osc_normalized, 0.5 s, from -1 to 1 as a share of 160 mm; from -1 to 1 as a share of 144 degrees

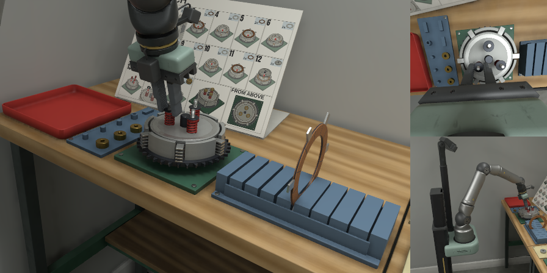R 578 203 98, 27 0 -96, 0 -100 0, 22. Camera 23 -224 372, 77 48 -43, 55 -83 7

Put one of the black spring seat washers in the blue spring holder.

[0.016, 0.024, 0.130, 0.000, 0.000, 0.000, 1.00]
